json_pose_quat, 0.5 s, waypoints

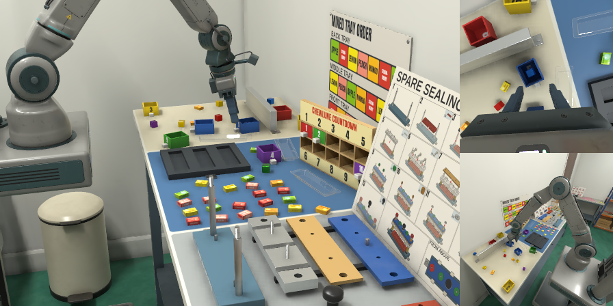R 569 113 54, 22 3 -98, -23 -97 -8, 54. Base. Camera 206 -1472 558, 20 91 -36, 97 -22 -3
{"arm": {"position": [0.569, 0.113, 0.054], "rotation": [0.026, -0.987, 0.120, -0.107], "gripper": 0.054}, "base": [0.000, 0.000, 0.000]}

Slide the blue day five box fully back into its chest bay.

{"arm": {"position": [0.557, 0.112, 0.056], "rotation": [0.008, -0.988, -0.061, -0.139]}}
